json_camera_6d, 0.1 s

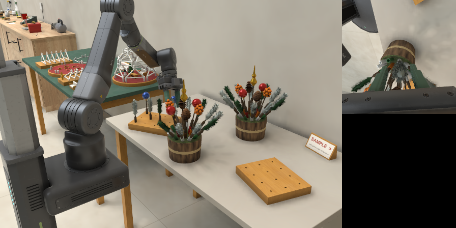R 11 -41 1553, 13 98 -14, 77 -1 64, 48. Base. Camera 756, -3 -92 -39
{"arm": {"position": [0.011, -0.041, 1.553], "rotation": [-0.627, 0.185, 0.757, 0.769, -0.011, 0.639], "gripper": 0.048}, "base": [0.000, 0.000, 0.000]}

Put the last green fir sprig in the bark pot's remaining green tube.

{"arm": {"position": [0.011, -0.041, 1.553], "rotation": [-0.627, 0.185, 0.757, 0.769, -0.010, 0.639], "gripper": 0.048}, "base": [0.000, 0.000, 0.000]}
